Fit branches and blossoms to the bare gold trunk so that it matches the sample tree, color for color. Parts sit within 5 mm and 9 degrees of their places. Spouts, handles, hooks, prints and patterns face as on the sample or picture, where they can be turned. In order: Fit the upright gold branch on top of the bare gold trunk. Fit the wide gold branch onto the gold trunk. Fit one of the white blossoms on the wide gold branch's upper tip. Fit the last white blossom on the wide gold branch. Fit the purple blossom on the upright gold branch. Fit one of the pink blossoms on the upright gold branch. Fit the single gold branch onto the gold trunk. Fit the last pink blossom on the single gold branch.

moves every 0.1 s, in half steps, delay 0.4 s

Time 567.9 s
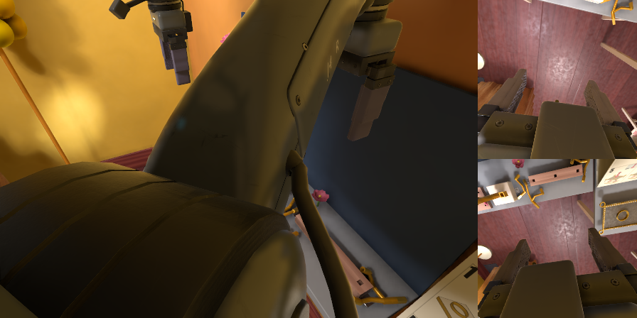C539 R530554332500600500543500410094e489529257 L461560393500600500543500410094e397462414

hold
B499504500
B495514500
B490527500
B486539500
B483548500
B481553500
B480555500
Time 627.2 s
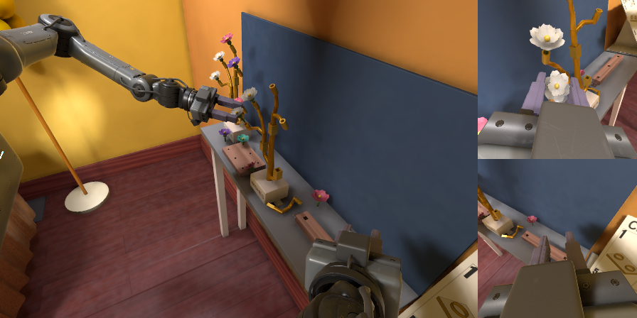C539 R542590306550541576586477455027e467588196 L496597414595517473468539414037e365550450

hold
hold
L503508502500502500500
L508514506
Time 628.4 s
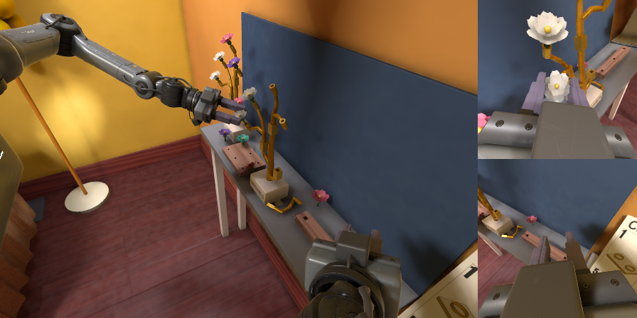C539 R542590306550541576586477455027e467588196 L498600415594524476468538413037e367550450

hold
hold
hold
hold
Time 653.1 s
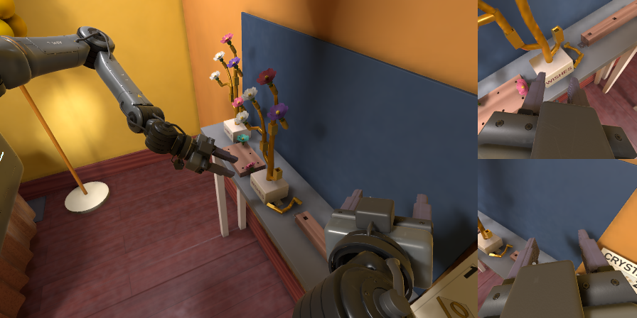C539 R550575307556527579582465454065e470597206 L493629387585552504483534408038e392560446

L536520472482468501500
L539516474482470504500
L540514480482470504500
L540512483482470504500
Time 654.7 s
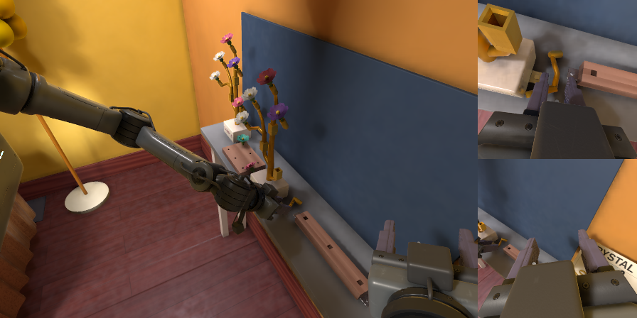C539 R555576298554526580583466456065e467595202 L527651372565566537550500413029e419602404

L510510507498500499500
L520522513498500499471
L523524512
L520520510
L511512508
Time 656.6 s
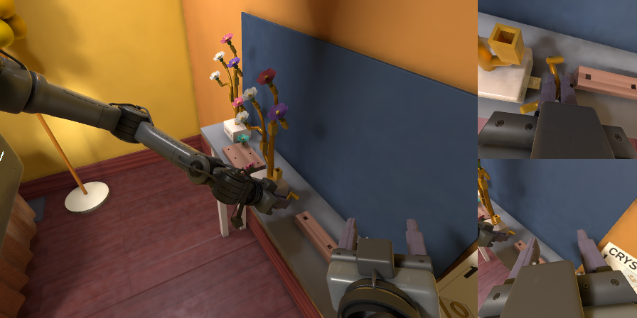C539 R544582305544525586586459468062e464598202 L527646372572563529543493410011e417601408

R462516521497468480497 L480478490488530483500
R464516518497468480500 L478480489488530483500
R465516516497468480497 L481480488488530483500
R465516516498468479500 L480480490488530486500
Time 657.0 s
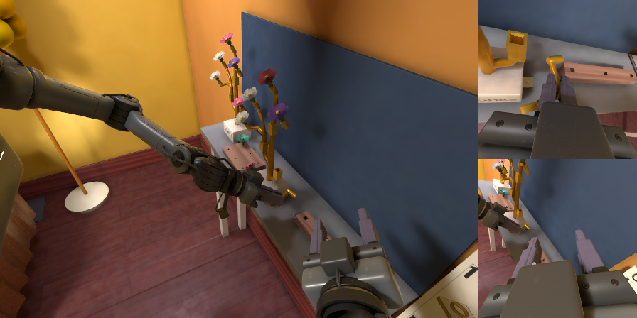C539 R534587311525523594584446491056e463598201 L523640369585553507521480404011e408597420

R465516516498468479497 L478480489487532488500
R467516518500468480500 L477480490487532488500e474478525
R467516518500468480497 L476482489487532488500e479478522
R465516516500470480500 L476482489487532488500
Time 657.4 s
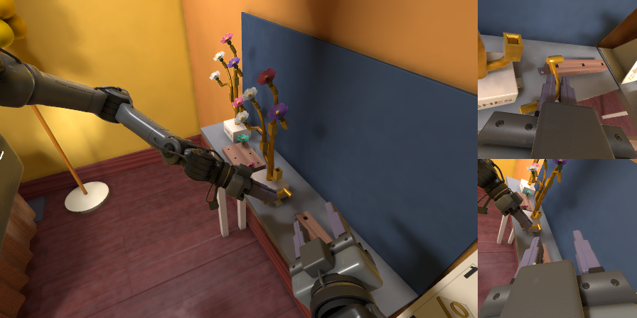C539 R525591316502523597572432514050e468595202 L518635367589540480492469405011e396594429

R464518515501470478497 L476482489486532489500
R464518515501468478500 L474482488486534492500
R464518518503468480497 L473482490488534493500
R462518521506470479500 L473480490486534492500
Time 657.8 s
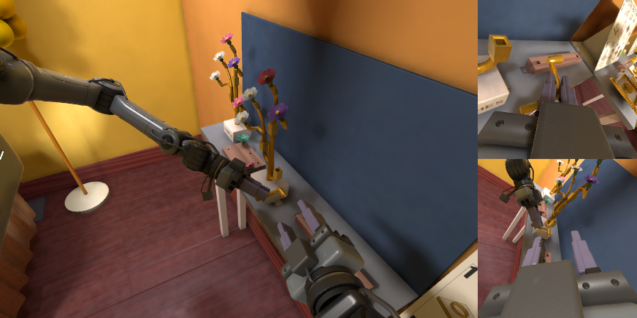C539 R518594320485524596557423528044e472593204 L513631365585530457470462413011e392590433

R459522522506470479497 L470482490486532492500
R456524525504470481500 L468482489486532495500
R456522529506474482500 L470482487488534496500
R463520530506484489500 L468482489486534495500
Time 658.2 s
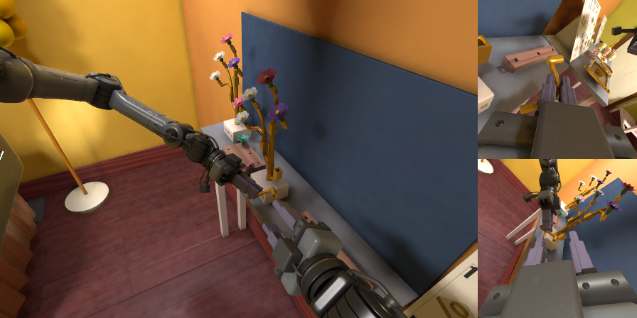C539 R510598324467526590535414538038e478590208 L507627362573520434447456428011e390587436

R471516526502492494500 L465482486485534496500
R484508515 L463480482487534498500
R496502505500498500497 L464478481487534498500
L463478480487532498500
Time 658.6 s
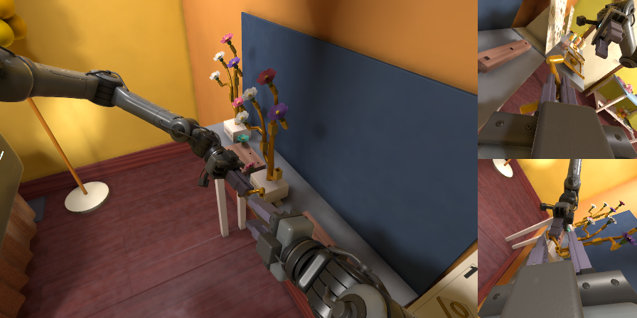C539 R501603330453528583514409539035e483590215 L500623360554509417429452448011e391585437

L461478476488528499500
L467478470492520501500e514488501
Re496506502 L476482472494512501500e508490503
L488490483498506499500e502498501
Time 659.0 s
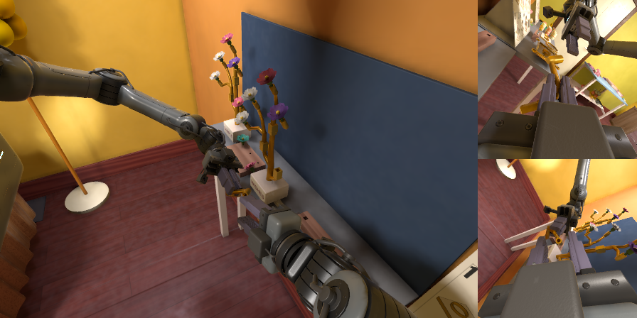C539 R498605333451529582512409539035e484592218 L492618357531499405418450473011e395584436

hold
hold
hold
hold
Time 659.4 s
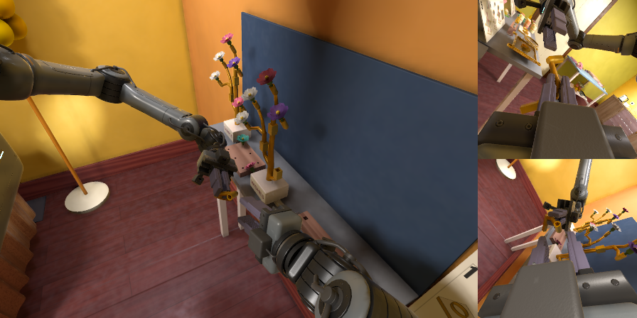C539 R498605333451529582512409539032e484592218 L485614351518493402415448488011e398582436

hold
R494506515
R486510532500498500500
R475514546
R472516551500498500468
R474516541
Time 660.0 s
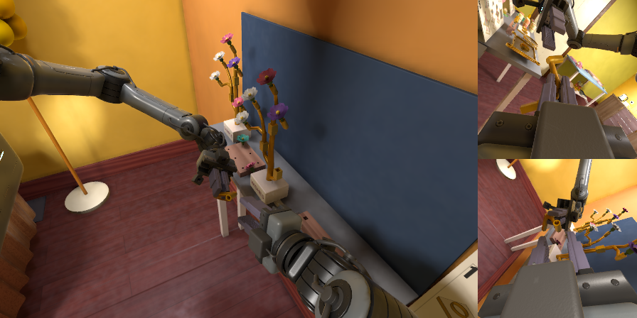C539 R498605333451529582512409539032e484592219 L485614351518493402415449488011e398582436

R482510527
R492506511
hold
hold
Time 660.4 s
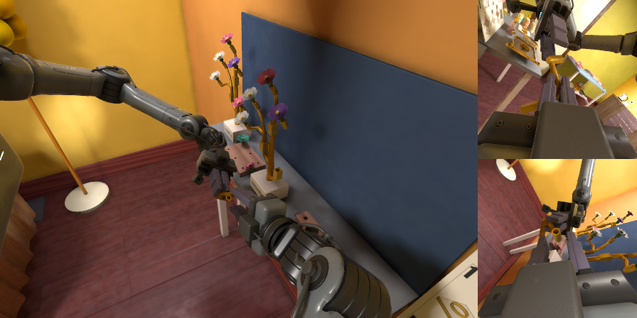C539 R493608343449529581511409539032e484596225 L485614351518494402415449488011e398582436

hold
hold
hold
hold
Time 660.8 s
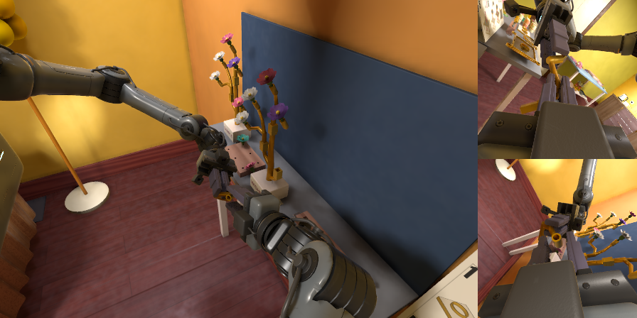C539 R491609345449529581511409539015e484597228 L485614351518493402415449488011e398582436

hold
hold
hold
hold
L500500500500500500519
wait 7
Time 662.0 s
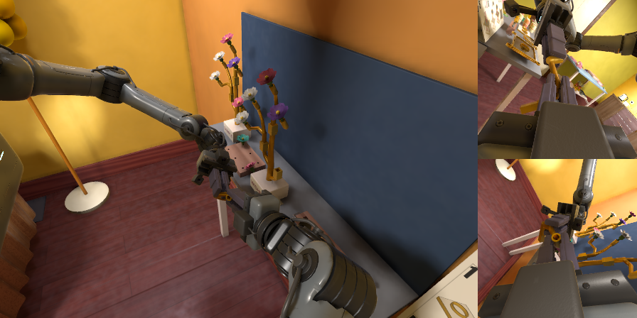C539 R491609345449529581511409539013e484597228 L485614351518493402415449488016e398582436

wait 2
L497500518
L491502538
L482500564499500502500
R503500502 L475498584498498503500
R514496511 L468494593495492506500
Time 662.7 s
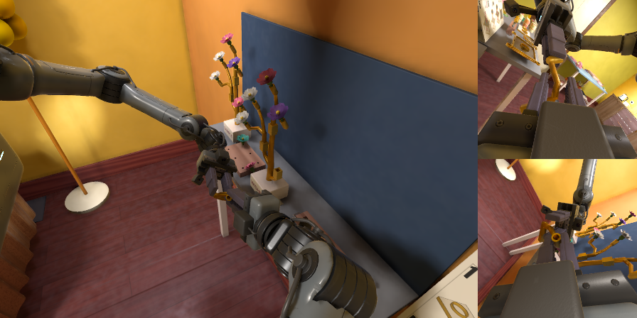C539 R491609345449529581511409539013e484597228 L485614352518493402415449488030e398582436

R528492523499502502500 L462490597490486510500
R547486540498510506500 L458488599489484512500
R560486553497520510500 L458486599488482513500
R560488550498526516500 L460484597488482513500
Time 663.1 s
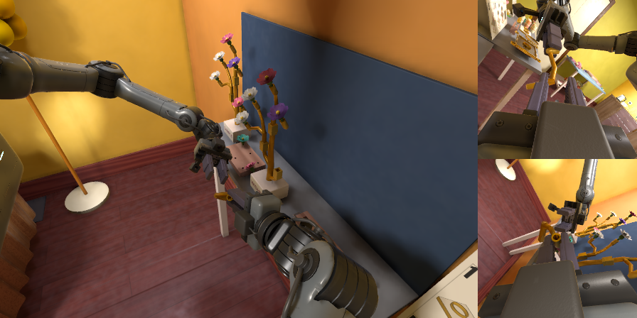C539 R492609346449529581511409539013e484597228 L481614367520493402416447487030e393579439

R553490542497530520500 L458486596489482514500
R544494535497532520500 L458488596489482514500
R537494528497532520500 L460488597489484514500
R532494524497530520500 L460488597492484514500e447478500
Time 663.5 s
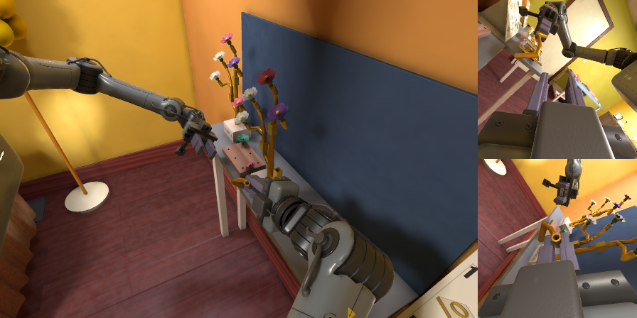C539 R503606355456527586521410539013e488596235 L472611389534487407424438481030e375578443

R530496520497530520500 L458488599495484514500
R526496519499530522500 L458488599496486512500
R524498518500530523500 L460490597496488512500
R524498515500530523500 L460492593496492509500
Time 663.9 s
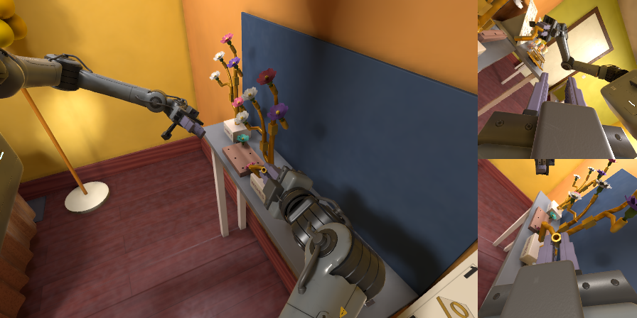C539 R514605362475523594546417532013e485601240 L462608414549486414436427476030e357573444

R520496513500530523500 L464492585497494508500
R520496513500528523500 L472494564499496504500
R519496512502528524500 L482496541
R517498510502528524500 L492498521500498500500
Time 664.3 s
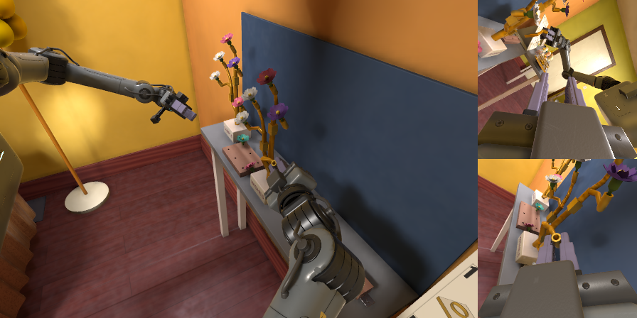C539 R519605366492521597564426521013e481605241 L454606433557489419445421472030e351570444

R514498508502526524500
R511502506502524524500 L500500500
R509508504502522521500
R506518505501514516500
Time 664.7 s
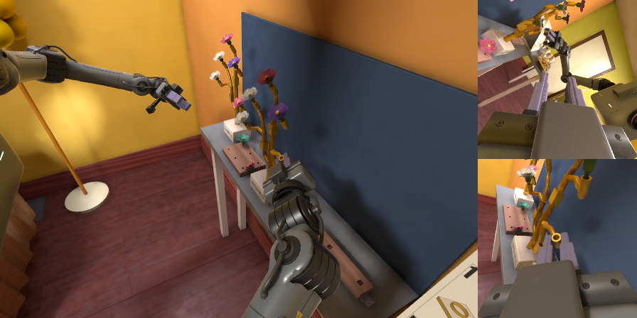C539 R523604369509520598579439505013e475611243 L449604446559490420448420471030e350569444

R503526502502506511500e478514509
R502520501
hold
R500500500
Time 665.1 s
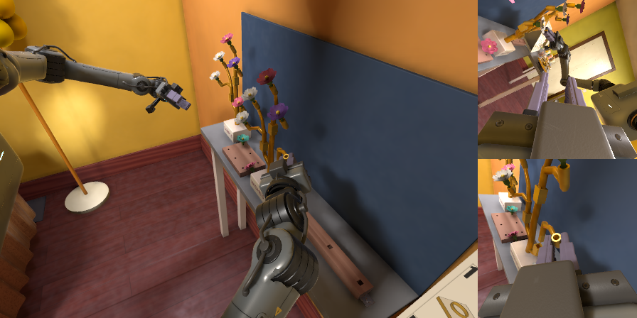C539 R525605370523521595588454489013e469615245 L449604446560490421448420471030e350569444

hold
hold
R501508498
R502516497502500501500
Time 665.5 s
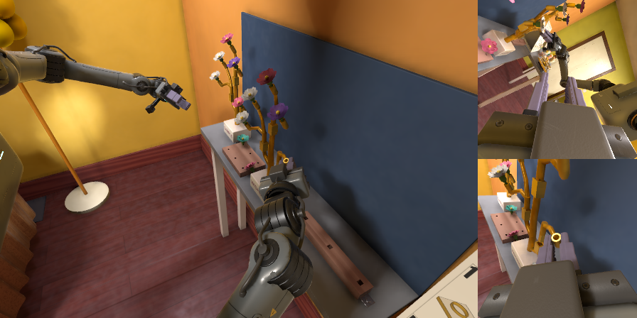C539 R526608370523521595589457488013e467617247 L449604446560490421448420471030e350569444

R501518498
R500514500
R500516500
R501522498
R501530498
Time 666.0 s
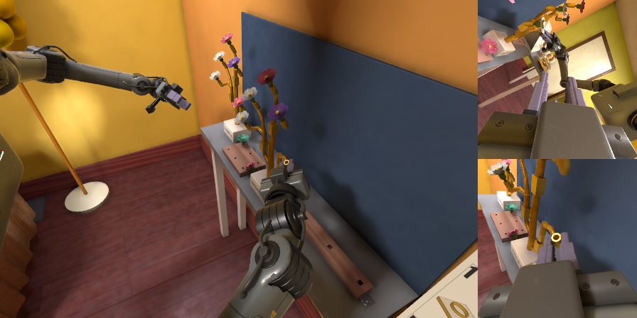C539 R526610370523521595590457488013e466618246 L449604446560490421448420471030e350569444

R500534500496502499500
hold
R498520506
hold
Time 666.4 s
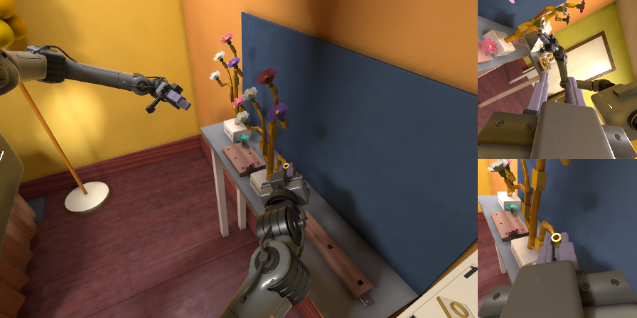C539 R526612370523519596590458487013e465618246 L449604446560490421448420471030e350569444

hold
R497522510
R496526512488502499500
R496528515
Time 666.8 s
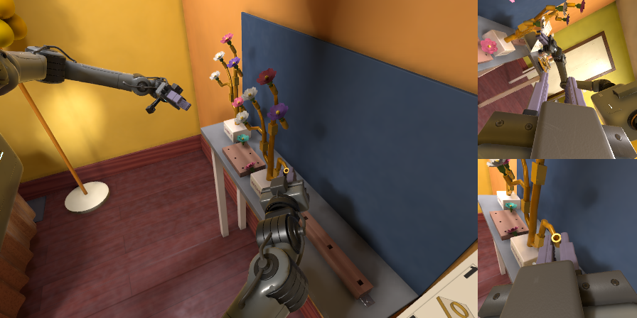C539 R526615369523518596590458486013e463619245 L449605446560490421448420471030e350569444

R495532516487500500500
hold
R494530518
hold
hold
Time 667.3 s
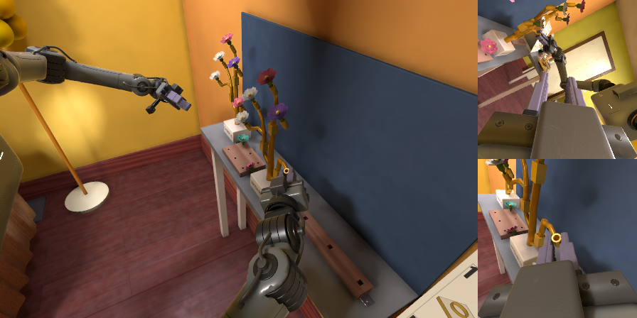C539 R526615368524518595589457486013e463619245 L449605446560489421448420471030e350569444

R493534520
R493536522488500499500
R492540524
R491544526
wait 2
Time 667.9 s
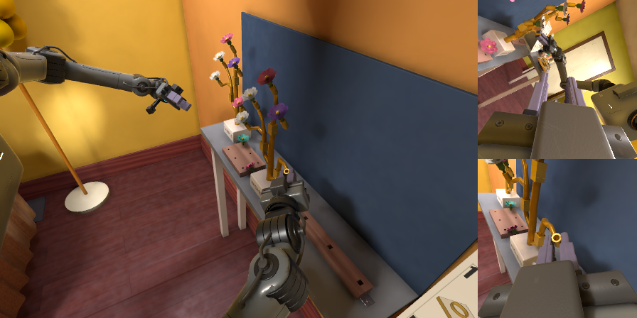C539 R526615368524519595589457486013e464619245 L449605445560489421448420471030e350569444

R490550530486500502500
R489556532
R489558532
R496500509500500500500
hold
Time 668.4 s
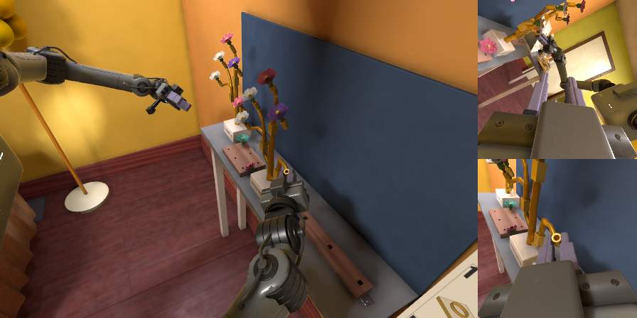C539 R526615368524518595589457486013e463619246 L449605445560489421448420471030e350569444

hold
hold
R499502512502500501500
R497502510500500500500
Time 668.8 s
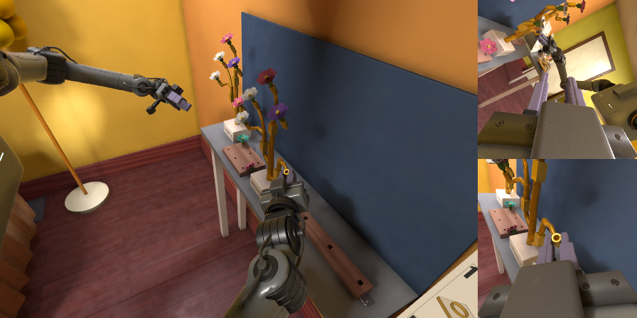C539 R526615368524518596589456486013e463619245 L449605446560489421448420471030e350569444

R498500513497500500500
R498498513493500500500
R498496513491502498500
R498496513491502498500
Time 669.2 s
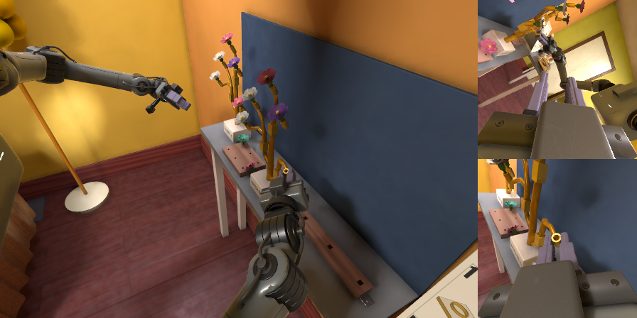C539 R526615368524519595589457486013e464619245 L449604446560490421448420471030e349569444

R498496513491500498500
R499498512493500500520
R498500509
hold
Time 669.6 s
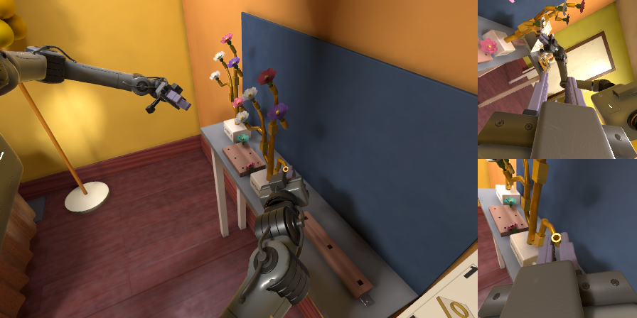C539 R526614369524524594589456488013e466618246 L449604446560490421448420471030e350569444

hold
hold
hold
hold
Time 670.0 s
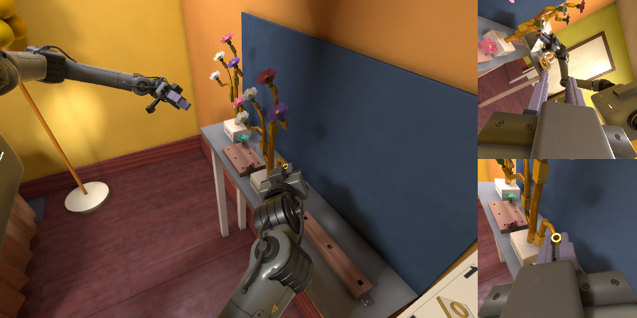C539 R526613371524529593589455491022e468616247 L449604446560490421448420471030e350569444

hold
hold
hold
R496496485
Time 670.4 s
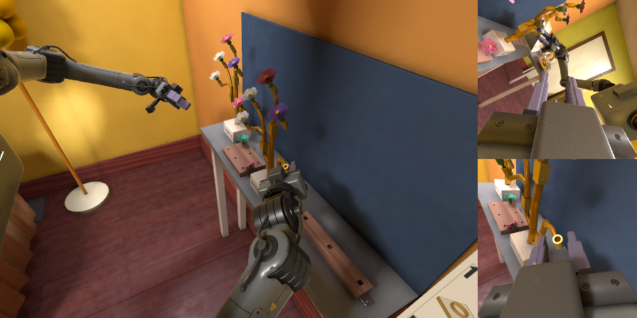C539 R526613371524528593589455490033e468616247 L449604446560490421448420471030e350569444

R492494471
R492506461501496506500
R492520461504490511500
R499532482510484517500
R505542504510480523500
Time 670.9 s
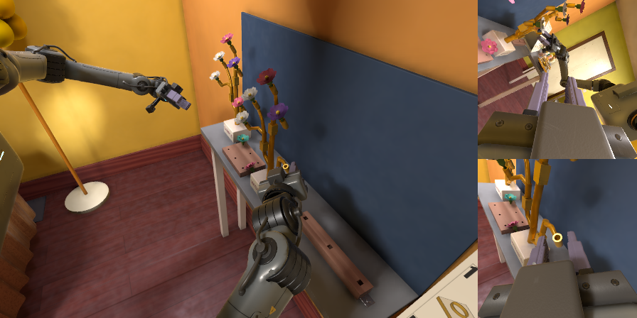C539 R525612369525528593589455490033e467617246 L449604446560490421448420471030e350569444

R508534516512480524500
R508524516512480524500
R508518513512478524500
R508512513513478522500
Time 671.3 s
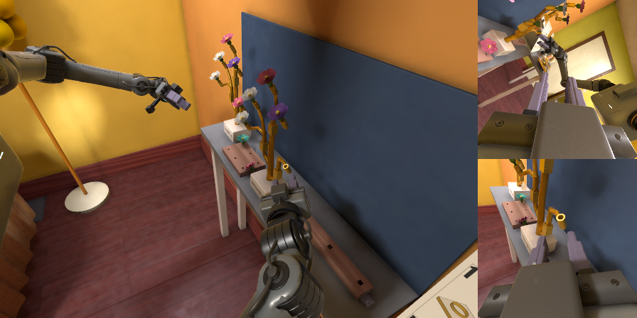C539 R524618363513526596593465497033e467616241 L449605446560490421448420471030e350569444

R506504515513480522500
R504498518513480522500
R500492527513480522500
R498488533510484520500
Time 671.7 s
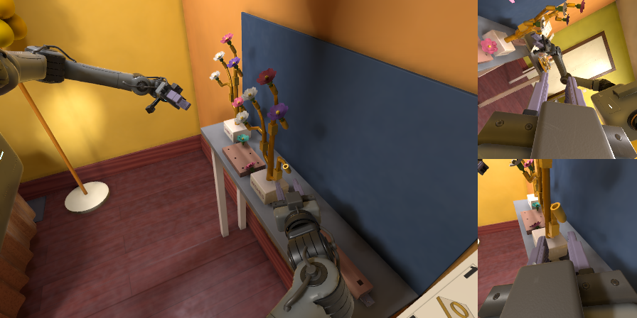C539 R526623366493516598598482510033e473613248 L449604446560490421448420471030e350569444

R495490536506490512500
R493496532504494505500
R494500518500498503500
hold
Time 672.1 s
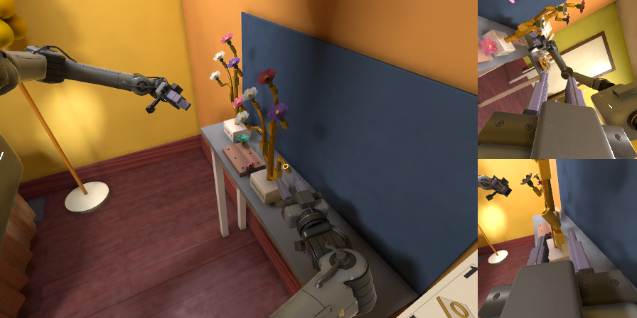C539 R526622371477503597597497523033e482605258 L449604446560490421448420471030e350569444

hold
hold
R496500515501498498500
R493500530501496498500
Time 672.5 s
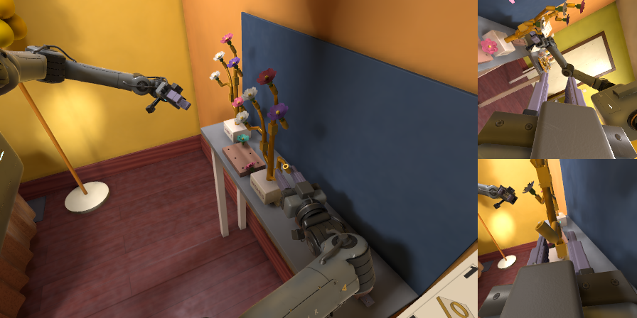C539 R525621377473500596596501527033e486600266 L449604446560490421448420471030e350569444

R488498543
R485498546500500500467
R487500538500500500500
R491502526
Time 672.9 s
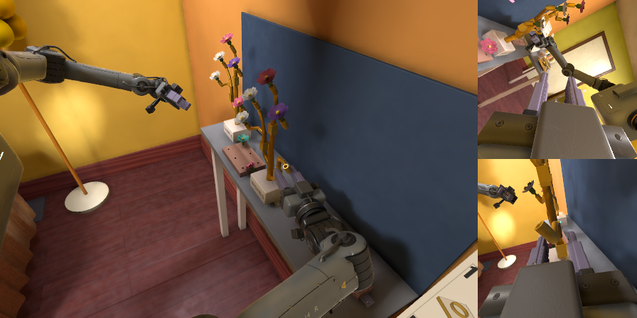C539 R525621379472500596596500528033e486599267 L449605446560490421448420471030e350569444

R496500515
hold
hold
hold
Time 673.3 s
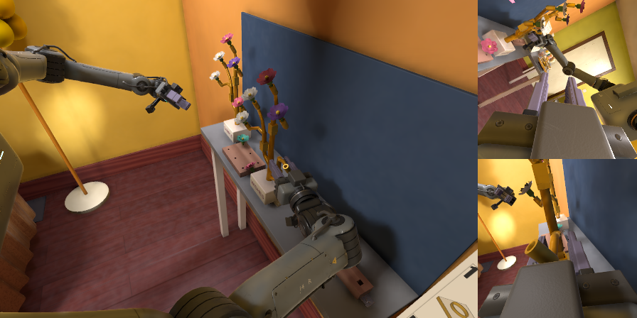C539 R522621388471499596596500529033e487597275 L449604446560490421448420471030e350569444

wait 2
R501508498
R501516498
R500526500
R500530500
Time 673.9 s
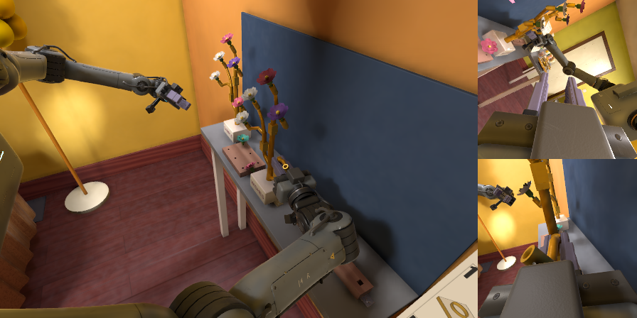C539 R522621389471499596596500529013e487596276 L449604446560490421448420471030e350569444

R500522500
R500514500
hold
hold
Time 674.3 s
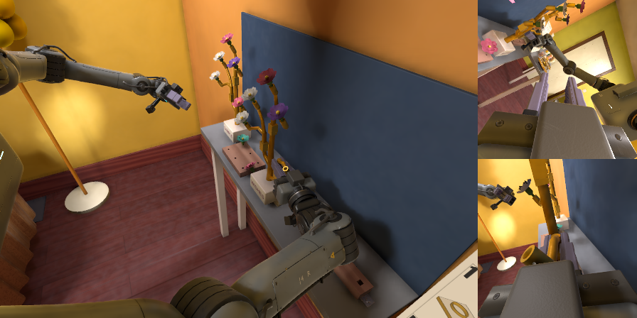C539 R522623389471498596596500529013e487595278 L449604446560490421448420471030e350569444

R500506500
R500500500
hold
R500500500498500499523
hold
R500500500500500500500
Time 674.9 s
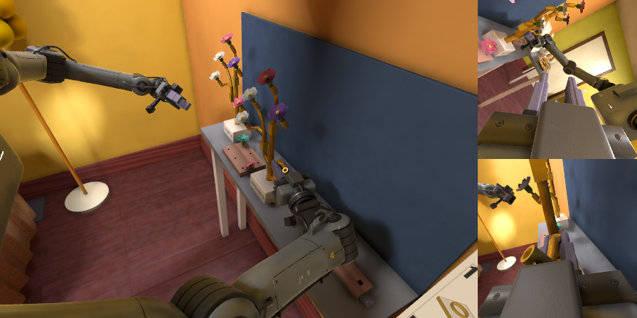C539 R522623389471499596596500529013e487595278 L449604446560490421448420471030e350569444

hold
R500502500
hold
R500500500
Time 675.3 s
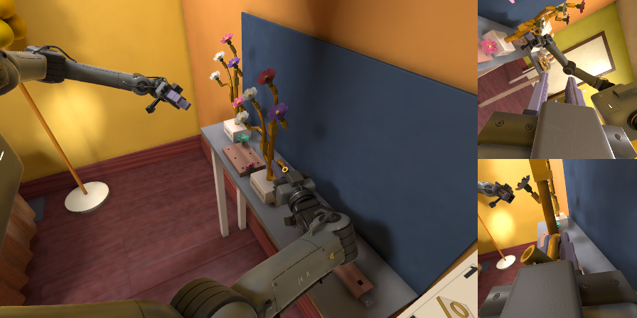C539 R522624389471500596596500529015e487595278 L449604446560490421448420471030e350569444

hold
hold
hold
R505500484 L513506492500500500536
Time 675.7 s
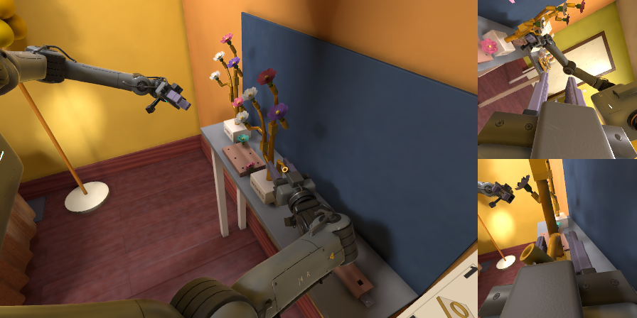C539 R522624389471500596596500529036e487595278 L449604446560490421448420471030e350569444

R511500466 L529514482503498500500
R519502442 L545522474510490497500
R524500425 L553530470516482495500
R522492414499496502500 L550534473524480495500
R520482410496492505500 L545532476528480496500
R520472417494490515500 L542528481532484497500
